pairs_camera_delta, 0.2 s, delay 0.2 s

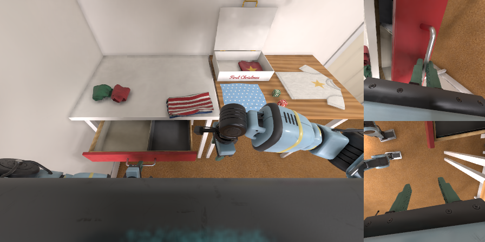R 136 113 551, 0 55 84, -7 -83 55, 60. L -205 219 700, 0 -31 95, 0 95 31, 10. Base. Head 0 55. Camera 736, 0 -57 -82

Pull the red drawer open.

R: position x=+0 y=+0 z=-1 rotation rx=+0.1 ry=+0.0 rz=+0.0 | L: position x=+0 y=+31 z=-19 rotation rx=-1.0 ry=+0.0 rz=+0.8 grip=-10 | base forward=+0 left=+0 turn_left=+0.0 | head pan=+0.0 tilt=-0.1
